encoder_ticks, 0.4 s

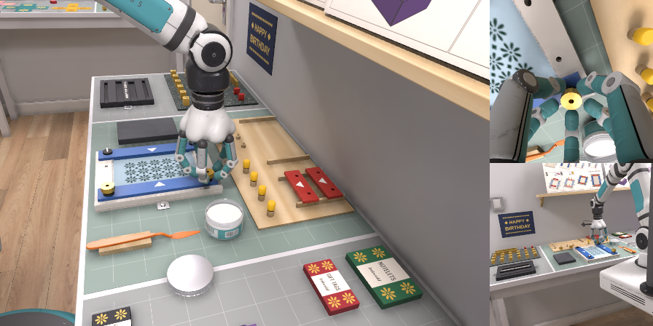R joints 17 18 107 0 55 80, 540 -142 42, 0 0 -100, -11 -99 0, 32, tips 0 -24 145, 22 -7 145, 14 19 145, -13 19 145, -23 -8 145. Torso joints 505. Base. Camera 230 -668 462, 51 66 -55, 81 -58 6
2236,2248,3264,2048,2678,2957,32,0,-24,145,22,-7,145,14,19,145,-13,19,145,-23,-8,145,505,0,0,2048

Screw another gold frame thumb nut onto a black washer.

2236,2248,3264,2047,2678,2403,36,0,-26,147,24,-8,146,15,21,146,-15,21,146,-25,-8,146,505,0,0,2048
